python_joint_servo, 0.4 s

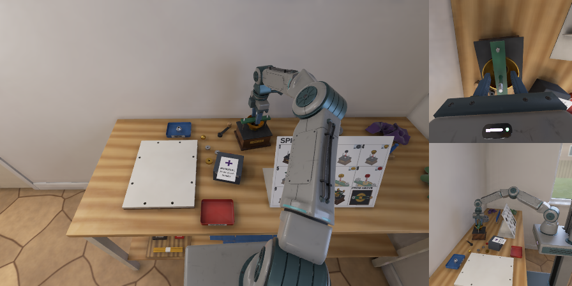R joints 26 64 40 60 -39 67 -88, 724 -88 148, 0 0 -100, -99 -16 0, 44. Torso joints 591. Base. Head -3 49. Camera 2 146 800, 66 -3 -75, -5 -100 0
arm.servo_j([0.446, 1.124, 0.694, 1.051, -0.675, 1.170, -1.527])
arm.gripper.move(0.044)
torso.move(0.591)
base.move(0.000, 0.000, 0.000)
head.move(-0.051, 0.849)

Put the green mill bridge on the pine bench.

arm.gripper.move(0.005)
